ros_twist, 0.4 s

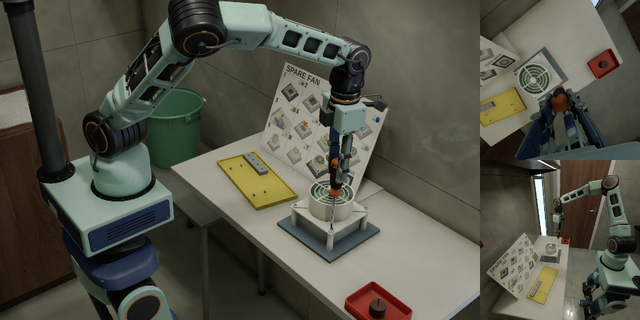R 438 -290 258, 0 -1 -100, -33 -94 1, 33. Base. Camera -381 -992 955, 51 67 -54, 80 -61 0

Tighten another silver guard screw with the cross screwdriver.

twist: {linear: {x: 0.000, y: 0.000, z: -0.020}, angular: {x: 0.00, y: 0.00, z: -0.30}}
gripper: {position: 0.000}
cmd_vel: {linear: {x: 0.000, y: 0.000}, angular: {z: 0.000}}
